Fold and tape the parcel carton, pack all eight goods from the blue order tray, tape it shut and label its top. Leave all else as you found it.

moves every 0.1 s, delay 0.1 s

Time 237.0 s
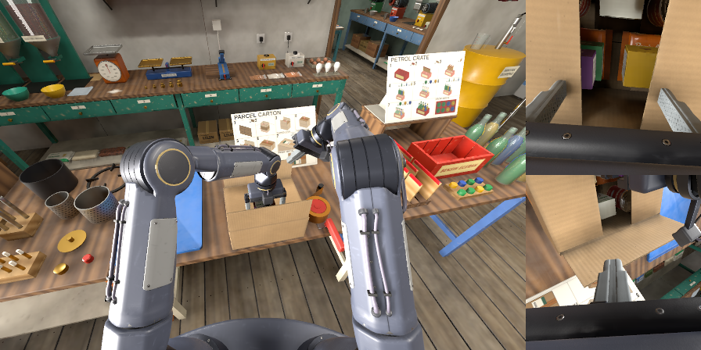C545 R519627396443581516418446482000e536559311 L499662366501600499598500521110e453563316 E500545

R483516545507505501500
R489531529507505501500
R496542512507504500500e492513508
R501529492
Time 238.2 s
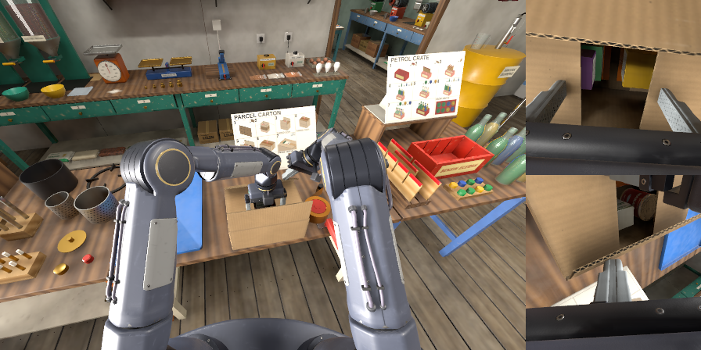C545 R517649392445582514417447483000e534564316 L499662365501600499598499521110e453563316 E500545

R502531492493496498500
R501524498495497499500e496520513
R500518500497498499500 L499498500
R500509501 L499480500501500500500
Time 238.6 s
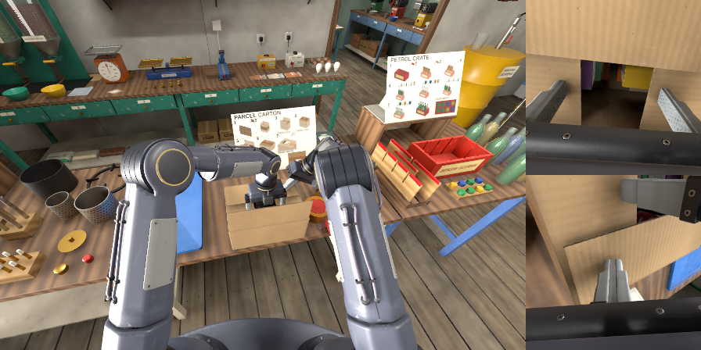C545 R518659389445584503417447483000e533570321 L499662365501600499598499521110e453564317 E500545

L499459500501500500480
R500503501 L499448499502500500500e491483485
L499449498
L499449496501500501500
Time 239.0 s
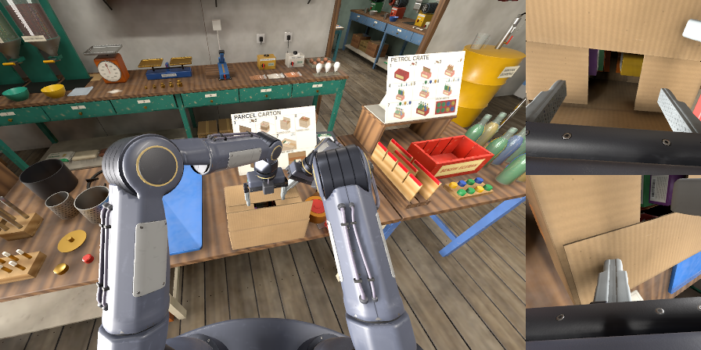C545 R518660389446584503417447482000e533572321 L499646365501600501598499521108e450558312 E500545

L499453489501500501500
L498467474502500500500
L497483460
L497499453501500501500
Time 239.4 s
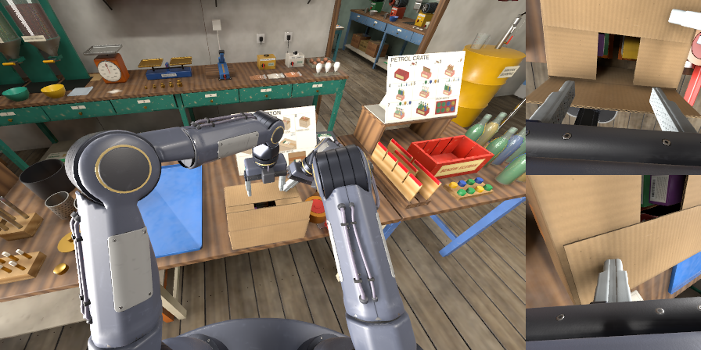C545 R518660389445584502417447483000e533572321 L498629358501600503598499521090e447550303 E500545

L496513457501500501500
L497530473501500500500
L497540490501500500500
L497528508
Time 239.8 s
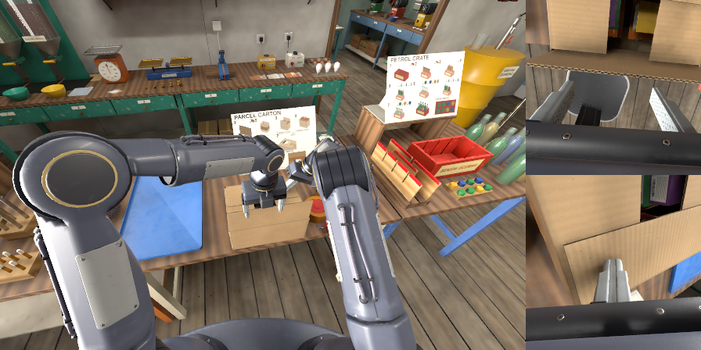C545 R518660389446584503417447482000e533572322 L497635344500600505598499521090e443545295 E500545

L496510518
L495502525
L494504528
L492511530
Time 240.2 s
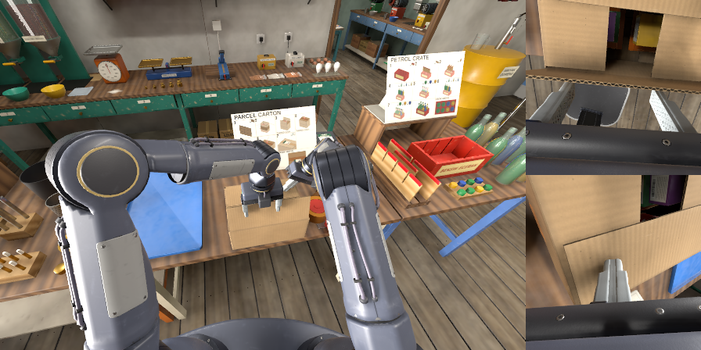C545 R518660389446584503417447482000e533572322 L496643352500600505598499520090e445548300 E500545

L492519529e502516521
R500503501 L494526524e503518521
L495530519
L497530510
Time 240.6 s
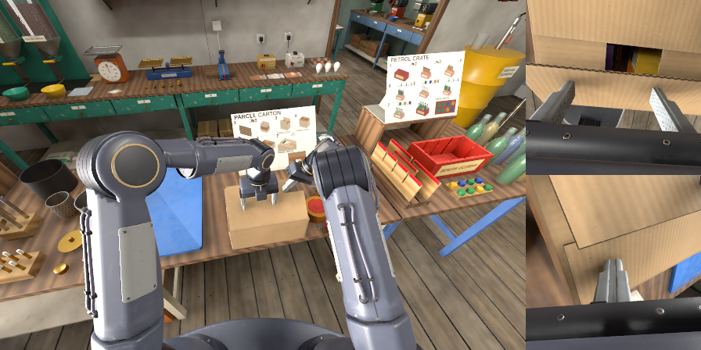C545 R518660389446584503417447482000e533572322 L493651362500600505598499521090e446554308 E500545

L498528503
L499522499
L500514497
L500507497
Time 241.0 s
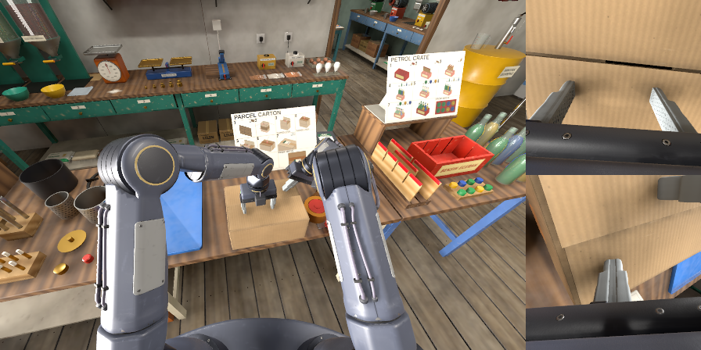C545 R518660389446584502417447483000e533572321 L493660365499600506598499521090e448559312 E500545

hold
hold
hold
R504478503504501495500 L500486496
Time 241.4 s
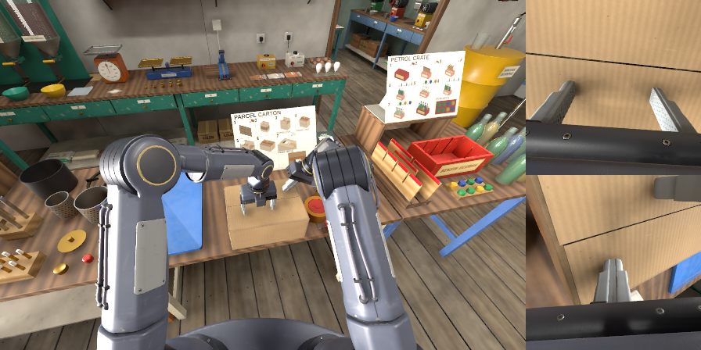C545 R518660389446584502417447483000e533572321 L493661365499600506598500520090e449559313 E500545

R510455502508502490540 L501470495501501499500
R522454492509502488540 L502461495506511497500
R534473481508502488540 L502460497510523495500
R542500474508502489540 L500461499514530493500
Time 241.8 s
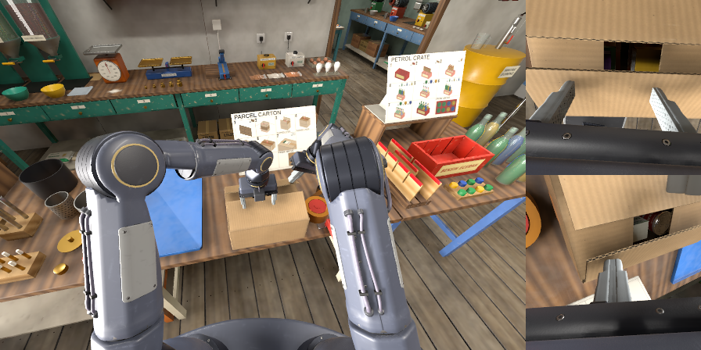C545 R524645387457589512411460480000e531561313 L493649363503599511599496510090e446554308 E500545

R546519470509502489540e504482481 L495462501516534492500
R547528467508502489534 L485469502516535492500
R547529466508502488500 L475477503516535492500
R547529467508502488500 L470486504516535492500
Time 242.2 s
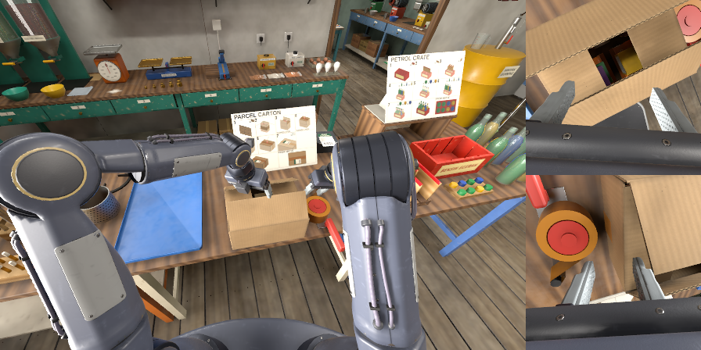C545 R544653375472593525405477479050e533552304 L489635364523593527591489459090e430548296 E500545

R545527468508502489500 L468492505516535493500
R540524472508502489500 L466495505517535493500e446521491
R532519478507502489500 L468495504516533493500
R518510487504501493500 L478497502510521495500
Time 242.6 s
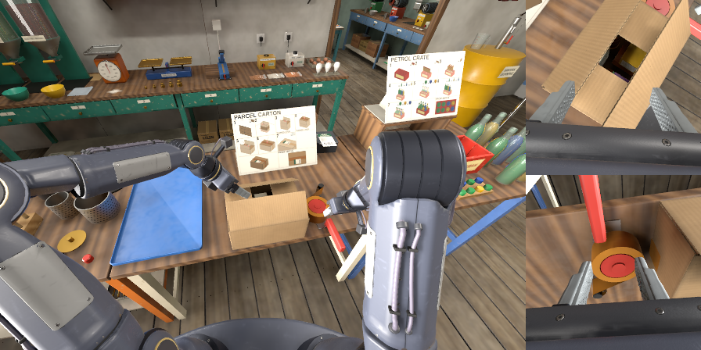C545 R562665363488592536402495480050e543548300 L476631366548583530558496419090e408552289 E500545

R507503495
hold
hold
hold
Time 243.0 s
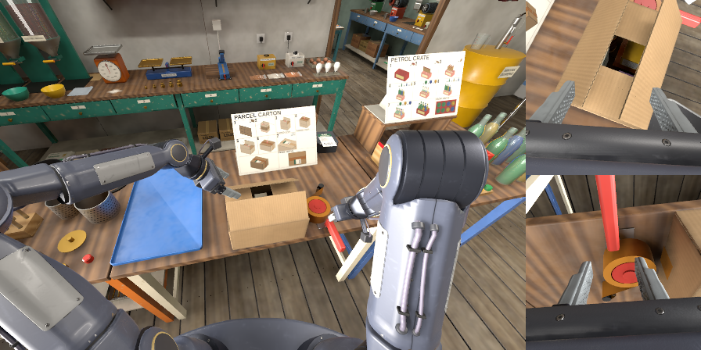C545 R565667360492592539402500480050e548548299 L472631367554579528547499412090e400558288 E500545

L499499499
R500511500
R500530501
R500543502
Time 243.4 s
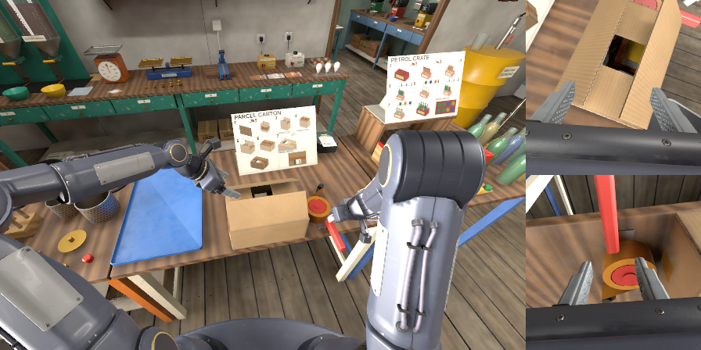C545 R565670361492592539402500480050e549549301 L472631367554579528547499412090e400557289 E500545

R500544504501500500500e540528525
R499540505e535529523
R498535506500500500500
R498526506
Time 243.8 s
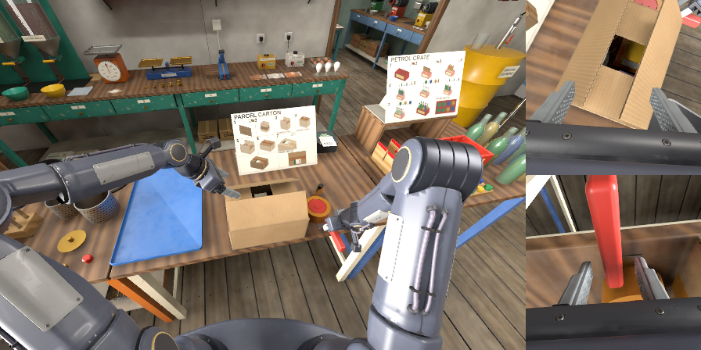C545 R564688363492592539402500481050e563559311 L472631367554579528547499412090e400557288 E500545

R499511504
hold
hold
R500499499501500500460
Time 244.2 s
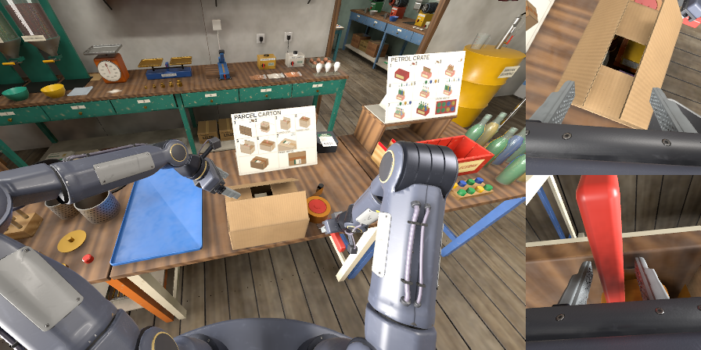C545 R564693365492592539402500481050e562565316 L472631367554579528547499412090e400557288 E500545

R500500499501500500460
R499500499500500500460
hold
R501499499500500500461
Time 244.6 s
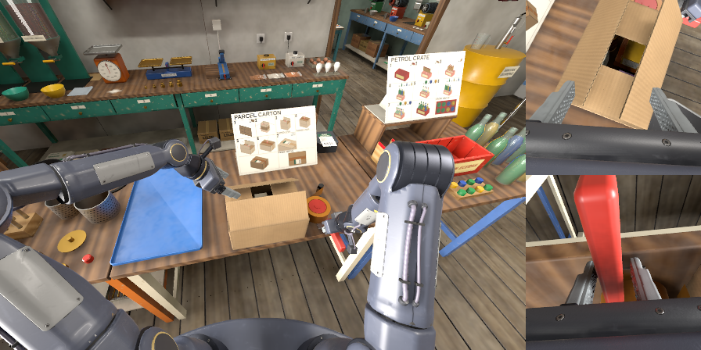C545 R564693365492592539402500481032e561565317 L472631367554579528547499412090e400557288 E500545

hold
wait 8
R500500498
hold
hold
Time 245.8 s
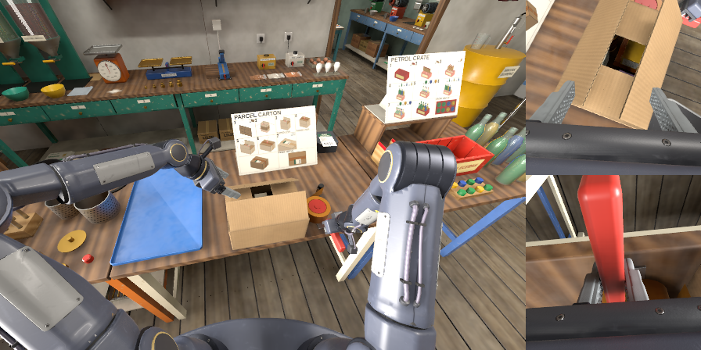C545 R564693365492592539402500480022e562565317 L472631367554579528547499412090e400557288 E500545

hold
R499488498
R499476499e504483484
R500467501
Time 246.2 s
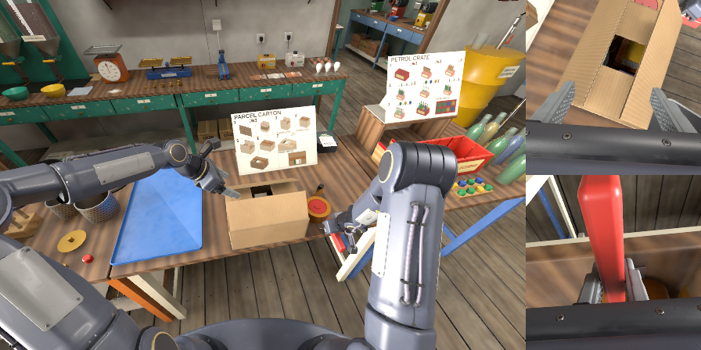C545 R564692364493592538402500480022e563564315 L472631367554579528547499412090e400557288 E500545

R499465500
R499459500
R500450501
R500445500
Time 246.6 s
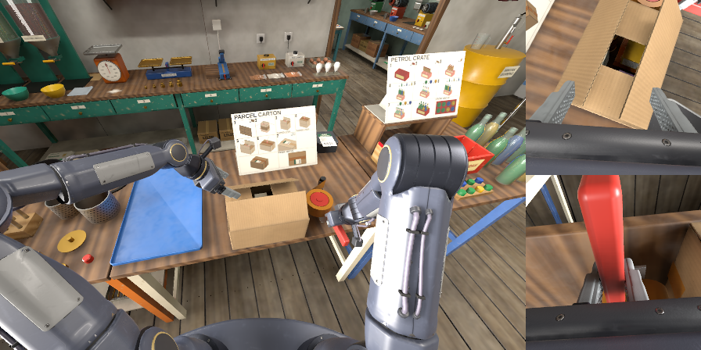C545 R564678364493592538402500480022e553555308 L472631367554579528547499412090e400557288 E500545

R500447500
R500451500
R501453501 L501500499
R501456501
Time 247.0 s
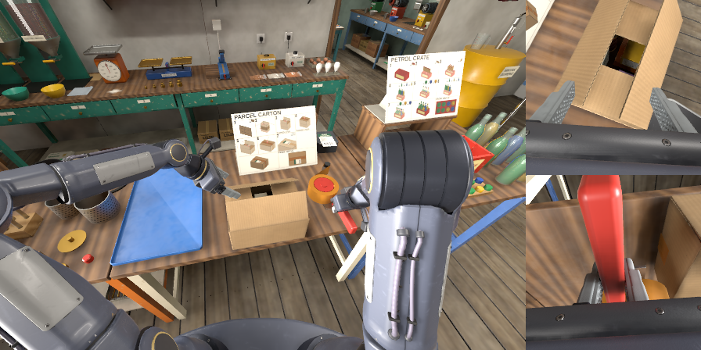C545 R564659364493592538402500480022e541545295 L472631367554579528547499412090e400557288 E500545

R500460501
R500464501502495498500
R500468500502486495500
R500471500503477491500
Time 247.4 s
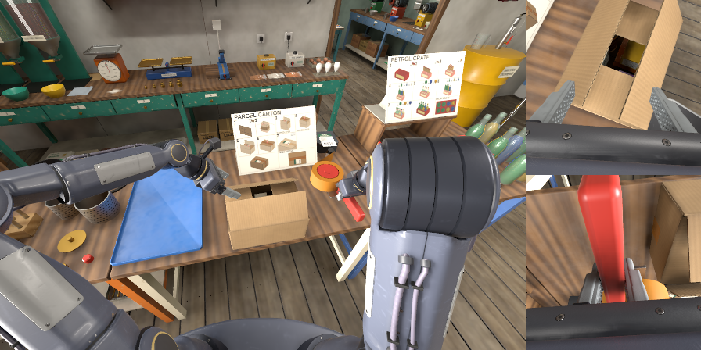C545 R564640364493592538403502477022e537541285 L472631367554579528547499412090e400557288 E500545

R500473500504470488500
R500474499504466487500
R500476500504466487500
R500479500504465486500 L500499499
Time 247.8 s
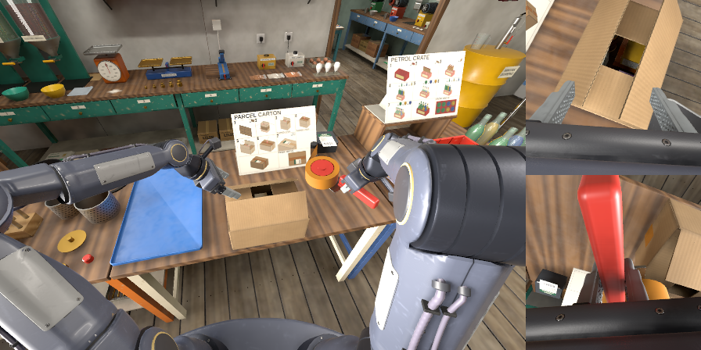C545 R564629364493592538422518441022e541538278 L472631367554579528547499412090e400558288 E500545

R500482499505465486500
R498484500505465487500
R497483502505465488500
R493482507508466490500
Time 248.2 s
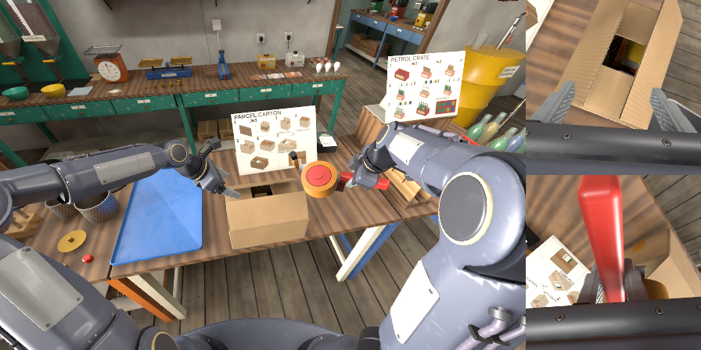C545 R564622364493592538462533414022e549536272 L472631367554579528547499412090e400558288 E500545

R487479514512464492500
R484475519514464493500
R483475522516465493500
R484476525518465492500
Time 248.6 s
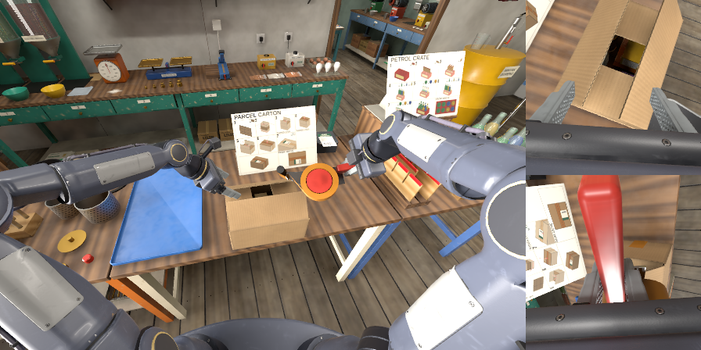C545 R559613370484587546522548415022e557536270 L472631367554579528547499412090e400558289 E500545

R485480527519466491500
R486482528520467489500
R487484529521468488500
R488480530522469487500
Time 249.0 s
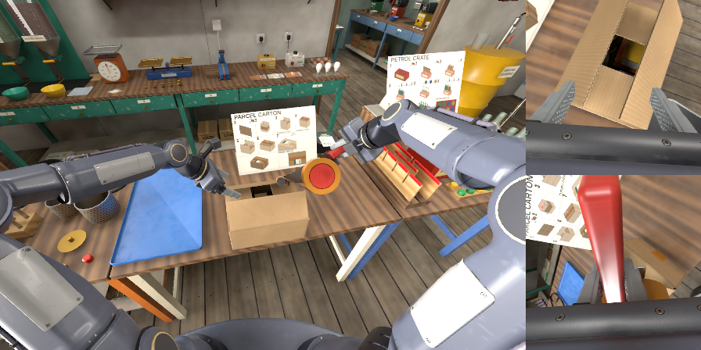C545 R553605382470577557565560454022e562538274 L472631367554579528547499412090e400557288 E500545

R489473530523470487500
R489468529524472486500
R490467529526473484500
R491469529527474483500e504510521
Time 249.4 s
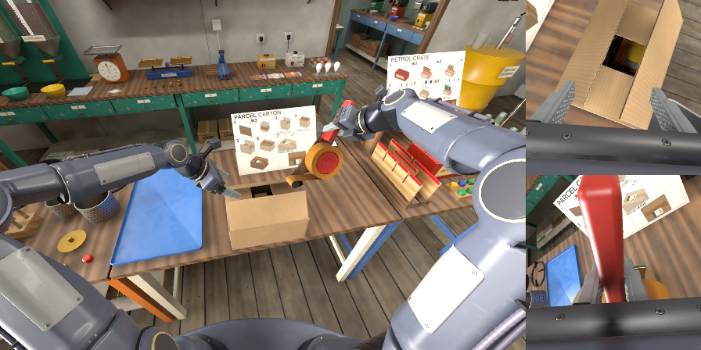C545 R548595396458563565586550507022e565541281 L472631367554579528547499412090e400557288 E500545

R492471528527476483500e504511522
R492481527528477483500e508513523
R493495525529479483500
R496503517522486487500
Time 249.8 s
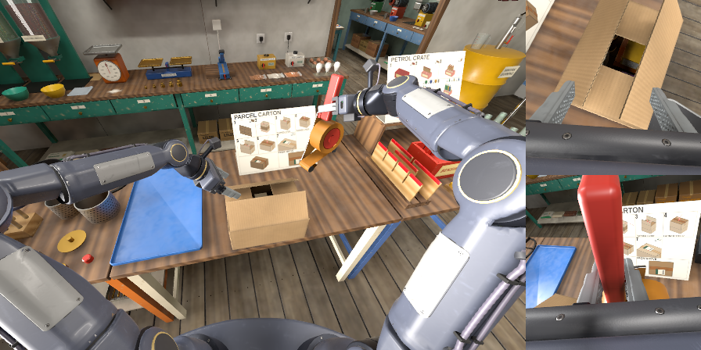C545 R544584407448550570585520549022e568545290 L472631367554579528547499412090e400557288 E500545

R498502507511494493500
R499499499
hold
hold
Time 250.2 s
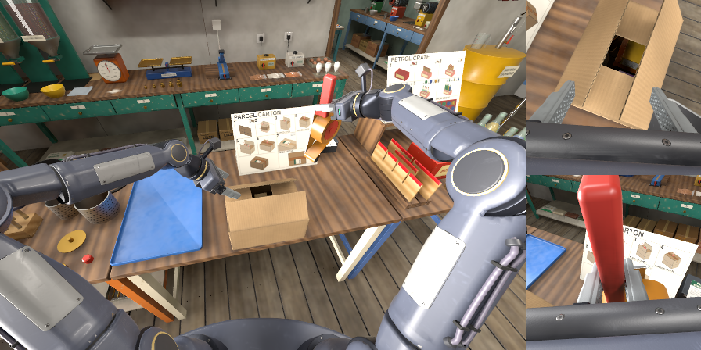C545 R543585414443539572576493564022e571548294 L472631367554579528547499412090e400557288 E500545

hold
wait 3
B500501499
B499506496
B498515489
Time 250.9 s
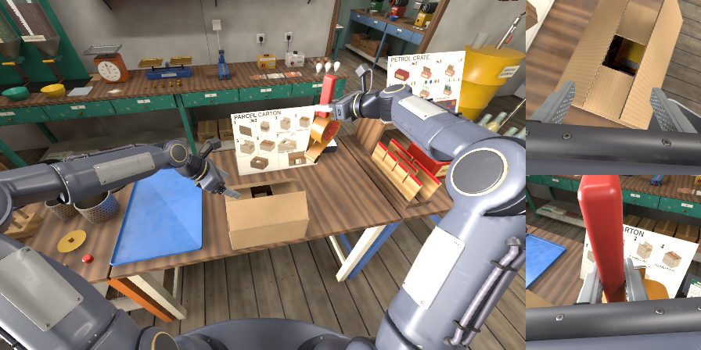C545 R543585414443540572576493564022e571548294 L472631367554579528547499412090e400557288 E500545

B496526480
B495536473
B495543467
B494552461
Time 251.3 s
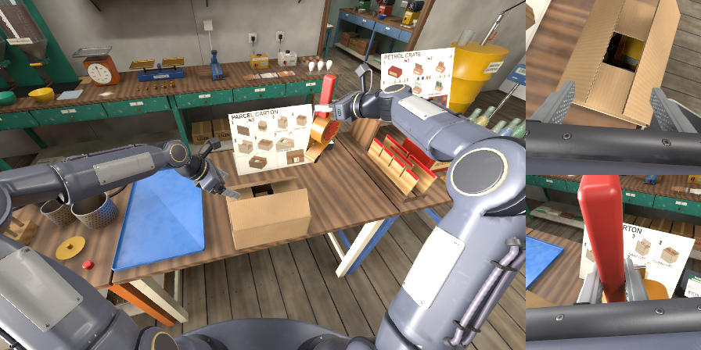C545 R542585413443540572576493564022e570548294 L472631367554579528547499412090e399557288 E500545

B493558457
B493565451
B493567449
L499500499 B493567449
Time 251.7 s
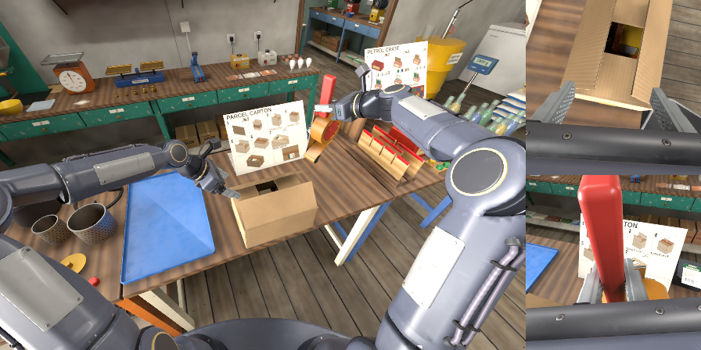C545 R542585414443540572576494564022e570548294 L472631367554579528547499412090e399557288 E500545

B493569447
B493568448
B493564452
B493560455
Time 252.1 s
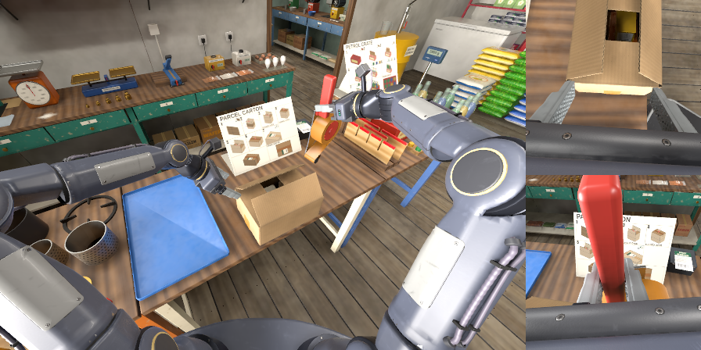C545 R543585414443540572577493564022e569548292 L472631367554579528547499412090e398558290 E500545

L500499499 B494553460
B495545466
B495536472
B496528479
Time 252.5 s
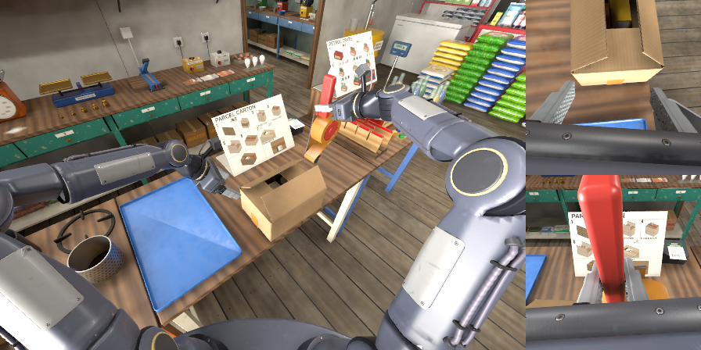C545 R543585414443540572577493564022e570548293 L472631367554579528547499412090e399558290 E500545

B498518487
hold
hold
hold
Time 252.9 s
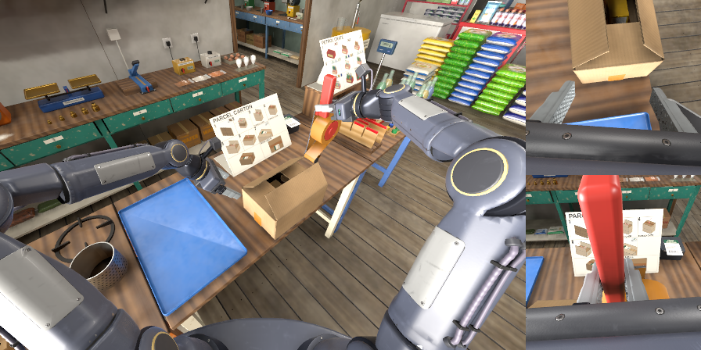C545 R543585414443540572577493564022e572548294 L472631367554579528547499412090e401558289 E500545

hold
hold
hold
hold
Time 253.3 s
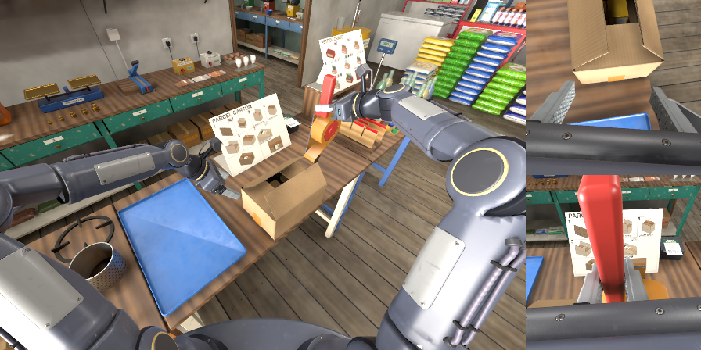C545 R543585414443540572576493564022e571548294 L472631367554579528547499412090e400557288 E500545

hold
hold
Re510504501
Re516506500
Re516507500
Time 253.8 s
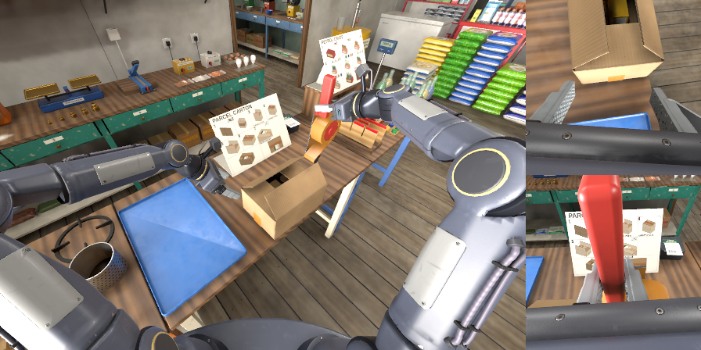C545 R542585414443540572576493564022e573549294 L472631367554579528547499412090e400557288 E500545

Re515507501
Re515507501
Re515507502
Re514508502
